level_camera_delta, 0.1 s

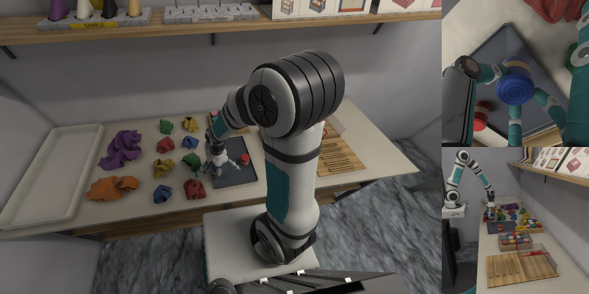R -18 724 403, -1 100 1, -16 -1 99, 45, tips 0 -31 146, 104 -34 137, 18 25 146, -18 24 146, -105 -34 136. Base. Camera 853, 0 81 59, 100 0 0

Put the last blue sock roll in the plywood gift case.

R511473536500500500485t500510496i497501502m495493497r506493497l506502504 B500500500
